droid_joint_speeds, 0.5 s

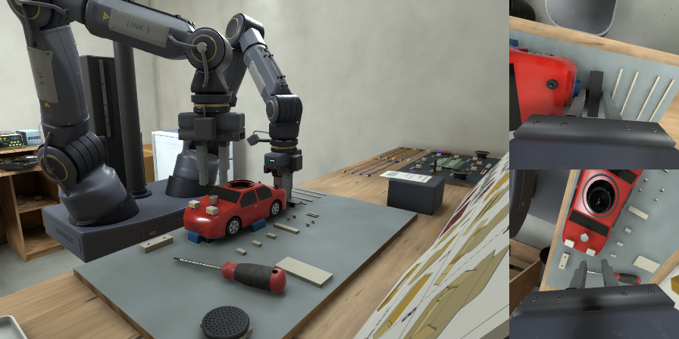R joints -23 24 2 94 -22 72 95, 441 -102 142, 1 -2 -100, 88 48 0, 27. L joints -22 26 -11 111 -20 49 31, 414 157 33, 0 0 -100, -10 99 0, 32. Torso joints 404. Base. Camera 882 -495 298, -64 74 -23, 76 65 -1

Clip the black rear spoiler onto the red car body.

[0.48, 0.39, 0.00, -0.83, -0.01, 0.25, -1.22, 0.38, 0.00, 0.00, 0.00, 0.00, 0.00, 0.00, 0.00, 1.00, 0.000, 0.000, 0.000, 0.000]
